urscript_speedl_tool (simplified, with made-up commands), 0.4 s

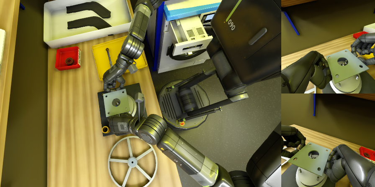R -151 572 199, 1 90 -44, -97 -10 -22, 0, tips 17 38 106, 19 56 108, 6 43 74, -9 40 66, -21 39 60. L -127 571 86, -18 90 40, 97 10 23, 0, tips 18 -38 106, 19 -56 108, 6 -44 74, -10 -40 66, -21 -39 60. Base. Camera 710, -5 95 31, 100 6 0

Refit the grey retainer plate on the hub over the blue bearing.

right: speedl(in_tool([-0.033, -0.007, 0.057, -0.03, 0.00, -0.02]), a=5)
right: rq_move(255)
right: set_thumb([0.000, 0.000, 0.000])
right: set_index([0.000, 0.000, 0.000])
right: set_middle([0.000, 0.000, 0.000])
right: set_ring([0.000, 0.000, 0.000])
right: set_little([0.000, 0.000, 0.000])
left: speedl(in_tool([-0.024, 0.009, 0.062, 0.04, 0.01, 0.00]), a=5)
left: rq_move(254)
left: set_thumb([0.000, 0.000, 0.000])
left: set_index([0.000, 0.000, 0.000])
left: set_middle([0.000, 0.000, 0.000])
left: set_ring([0.000, 0.000, 0.000])
left: set_little([0.000, 0.000, 0.000])
set_base([0.000, 0.000, 0.000])
